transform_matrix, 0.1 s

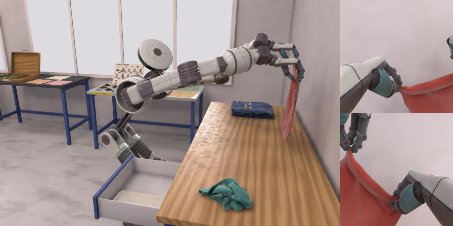R 1058 28 1270, 52 8 -85, 84 13 52, 0, tips 26 43 154, 31 64 155, 11 61 155. L 1026 249 1332, 52 9 -85, -84 -13 -53, 0, tips 21 -55 152, 36 -68 155, 7 -59 152. Base. Camera 1018 -1728 1587, -38 87 -31, 92 40 0
right matrix: -0.154 0.842 0.518 1.058 0.988 0.133 0.077 0.028 -0.004 0.523 -0.852 1.270; gripper: 0.000; thumb: 0.026 0.043 0.154; index: 0.031 0.064 0.155; middle: 0.011 0.061 0.155
left matrix: 0.156 -0.841 0.519 1.026 -0.988 -0.130 0.086 0.249 -0.005 -0.526 -0.850 1.332; gripper: 0.000; thumb: 0.021 -0.055 0.152; index: 0.036 -0.068 0.155; middle: 0.007 -0.059 0.152
base: 0.000 0.000 0.000

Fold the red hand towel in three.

right matrix: -0.154 0.848 0.507 1.072 0.988 0.134 0.076 0.029 -0.003 0.513 -0.859 1.244; thumb: 0.026 0.082 0.137; index: 0.028 0.039 0.143; middle: 0.007 0.049 0.148
left matrix: 0.156 -0.845 0.512 1.039 -0.988 -0.131 0.084 0.252 -0.004 -0.519 -0.855 1.311; thumb: 0.026 -0.085 0.137; index: 0.029 -0.046 0.145; middle: 0.007 -0.051 0.148
